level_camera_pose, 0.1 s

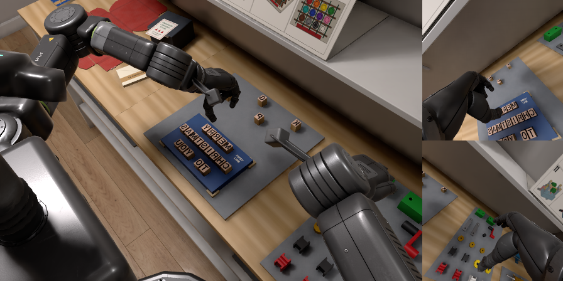R 166 580 300, 0 100 0, 78 0 63, 96, tips 15 -12 123, 21 106 124, 4 106 125, -13 107 122, -28 104 102. L -42 649 584, -1 100 -1, -75 -1 -66, 29, tips 14 -16 124, 15 -77 125, 6 -43 74, -10 -40 66, -21 -39 59. Base. Camera 1612, -9 79 61, 99 11 0
R542645325500600500578500563096t500500500i500500500m500500500r500500500l500500500 L489662396499600499425499434029t500500500i500500500m500500500r500500500l500500500 B500500500

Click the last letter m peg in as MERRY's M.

done
